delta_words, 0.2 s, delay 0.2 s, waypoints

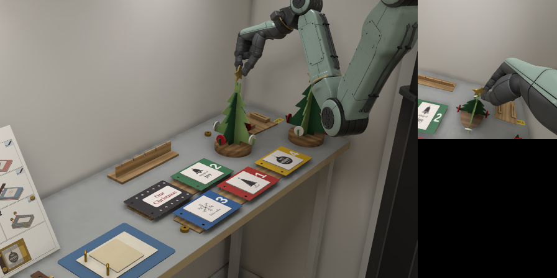R 132 605 1699, -27 94 -22, -67 -2 74, 0, tips 20 47 149, 22 65 150, 8 55 76, -14 52 67. Camera 862, 2 44 90, 100 -5 0

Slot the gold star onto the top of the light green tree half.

R down 6 tipaway 0 open 1t501507498i501493498m500500500r500500500
